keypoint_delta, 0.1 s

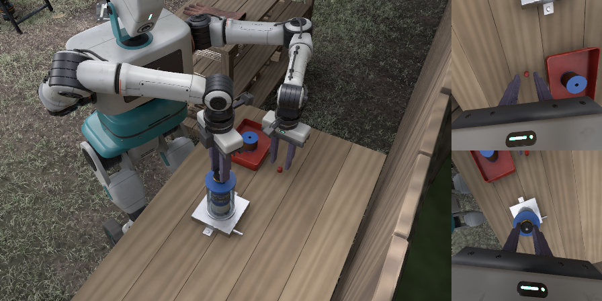R -13 830 675, 0 100 0, 53 0 -85, 32. L 168 974 829, 0 100 0, -85 0 53, 38. Base. Camera 1819, 0 74 67, 100 0 0

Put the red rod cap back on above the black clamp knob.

R500500500492500508509500491 L500504500 B500500500
